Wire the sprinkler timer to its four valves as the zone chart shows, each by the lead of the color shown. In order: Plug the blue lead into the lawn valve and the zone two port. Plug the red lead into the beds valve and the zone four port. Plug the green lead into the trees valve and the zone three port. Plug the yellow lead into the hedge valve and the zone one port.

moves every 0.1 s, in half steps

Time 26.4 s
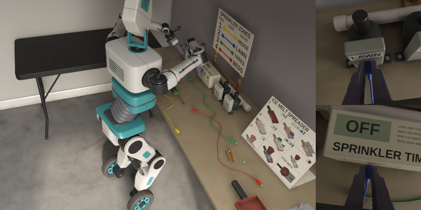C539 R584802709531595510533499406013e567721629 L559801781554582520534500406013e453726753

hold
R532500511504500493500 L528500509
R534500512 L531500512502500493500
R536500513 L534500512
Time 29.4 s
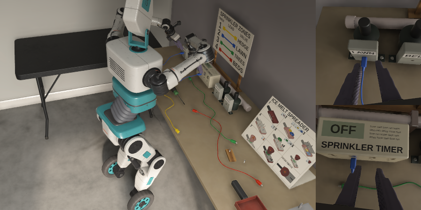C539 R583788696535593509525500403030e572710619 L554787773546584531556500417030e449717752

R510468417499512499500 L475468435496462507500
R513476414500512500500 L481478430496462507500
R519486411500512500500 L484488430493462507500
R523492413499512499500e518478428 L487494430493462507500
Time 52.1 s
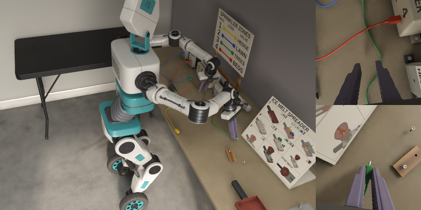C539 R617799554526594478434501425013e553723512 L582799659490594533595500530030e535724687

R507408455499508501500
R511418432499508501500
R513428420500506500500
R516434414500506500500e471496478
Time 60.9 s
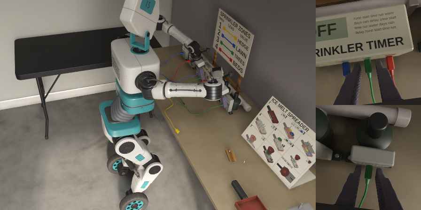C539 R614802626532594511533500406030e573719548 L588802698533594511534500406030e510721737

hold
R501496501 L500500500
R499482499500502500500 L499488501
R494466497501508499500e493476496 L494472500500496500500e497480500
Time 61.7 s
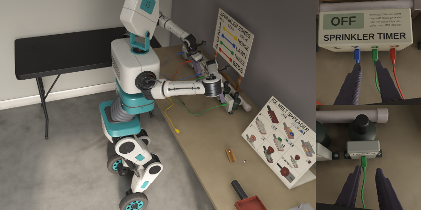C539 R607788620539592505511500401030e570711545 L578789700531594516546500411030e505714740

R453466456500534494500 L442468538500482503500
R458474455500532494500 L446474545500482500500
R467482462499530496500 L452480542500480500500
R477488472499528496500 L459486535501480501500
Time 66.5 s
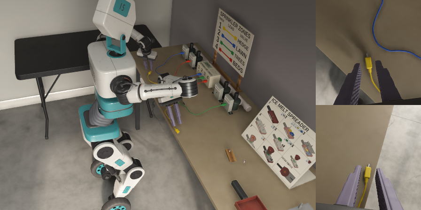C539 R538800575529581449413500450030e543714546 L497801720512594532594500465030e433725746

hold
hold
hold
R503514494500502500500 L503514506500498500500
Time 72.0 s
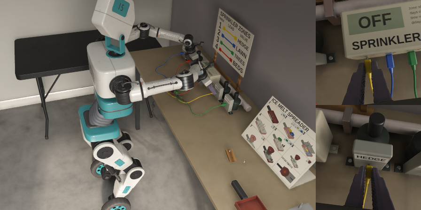C539 R603801655554582518533500406013e543725575 L580802719531595511534500406013e486729720

R535502511503498492500 L532500511503500492500
R535502511 L532500511
hold
R534502510504500493500
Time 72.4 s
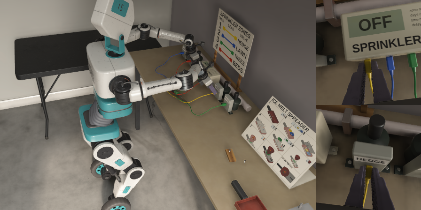C539 R604801655554582519534499406013e543726576 L581802719531595512534501406013e487729719

hold
hold
R528502509 L525500509
R522502506503500494500 L520500506
R515502505 L514500506502500493500
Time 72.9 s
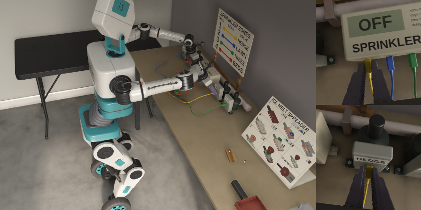C539 R604801655555582519533499406013e543725575 L581802719531594512534501406013e486729720

R510502502503500497500 L508500503
R504502502 L503500500500500497500
R499502499501500499500 L497500500
L496500498
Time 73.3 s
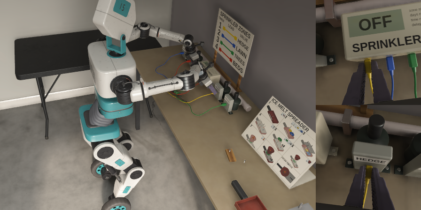C539 R604801655556581519533500406013e543725574 L581802719532594512534500406013e485728722

hold
hold
R500502500500500500512 L499500499499500501512
R501502499500500500517 L500500500499500501517
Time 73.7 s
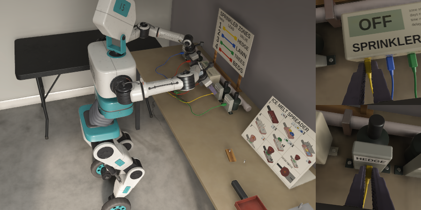C539 R604801655556581520533500406013e543725574 L581802719533594512534500406013e485728722

hold
hold
hold
hold
R501498501
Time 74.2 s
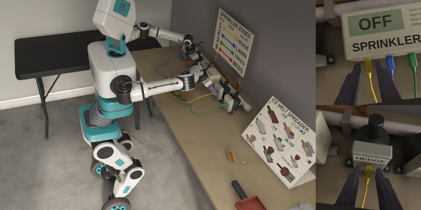C539 R604801655556581520533500406030e543725574 L580802719532594511534500406030e485728722

R501496501 L500496500
R497480500500500503500 L497482500
R489460497498500507500 L492462497e496472504
R466440488494500517500 L473440489498500504500
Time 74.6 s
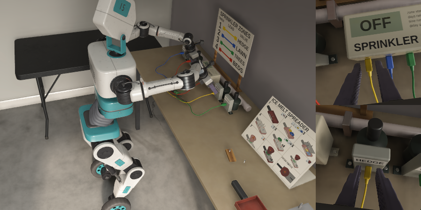C539 R603797655554582519533500406030e543722573 L580798719532594511534500406030e484725722

R440428480491500525540 L451430483498500510540
R417432473489500529540 L433434478497500511540
R408444469489500529540 L423444473495500510540
R415458470489500529540e492464483 L422454472495500510540
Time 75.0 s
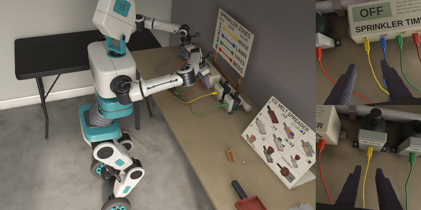C539 R586783649536592513533500406033e542713568 L566783714526596509534500406061e476717728

R427468475489500529540 L427464475497500511538
R451480483491500522540 L447476481497500508500
R475492491494500514530 L468486489497502508500
R489498497498500507500 L485496492
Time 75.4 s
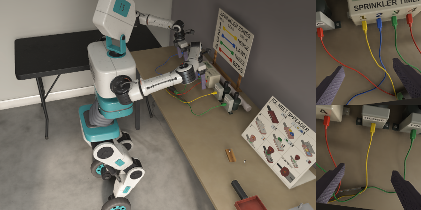C539 R575778645522597507534500406095e541709568 L555778710521597508534500406099e470713732

R496500498500500503500
L500500500
hold
hold
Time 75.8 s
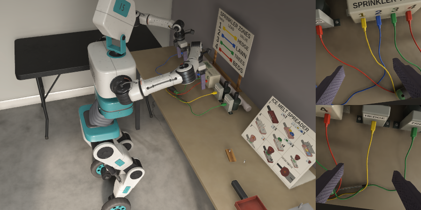C539 R575777645520598507534500406100e541709568 L553777709519598507533500406099e470713731

hold
hold
hold
hold
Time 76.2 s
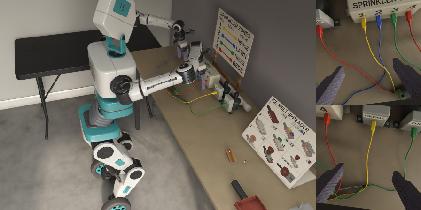C539 R575777645520598507534500406100e541709568 L553777710519598507533500406099e470713731

hold
hold
hold
hold
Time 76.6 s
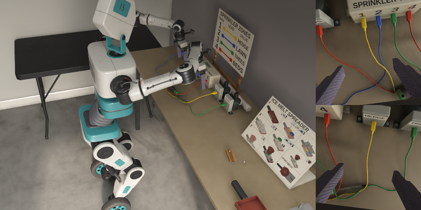C539 R575778645520598507534500406100e541709568 L553777710519598507533500406099e470713731

done
